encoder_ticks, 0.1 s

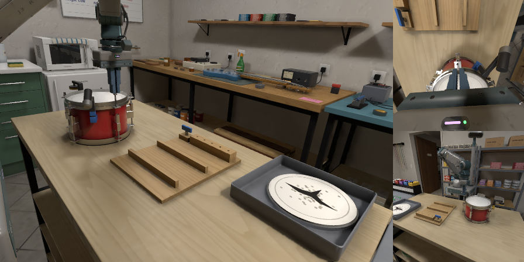R joints 12 48 69 97 -46 69 -32, 498 280 196, -1 1 -100, -98 -18 0, 5. Torso joints 572. Base. Camera 198 -491 381, 60 70 -37, 77 -63 6
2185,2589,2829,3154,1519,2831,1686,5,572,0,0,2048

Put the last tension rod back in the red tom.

2183,2593,2825,3156,1516,2827,1689,0,572,0,0,2048
